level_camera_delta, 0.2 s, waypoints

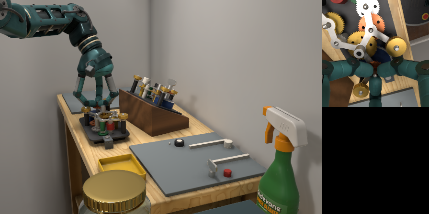R -173 319 938, 0 100 0, -88 0 47, 8, tips 0 -13 136, 10 6 136, -11 6 137. Base. Camera 379, 0 32 95, 100 -1 0

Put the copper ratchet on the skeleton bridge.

R500500500501501499498t500499500i501500500m499500500 B500500499
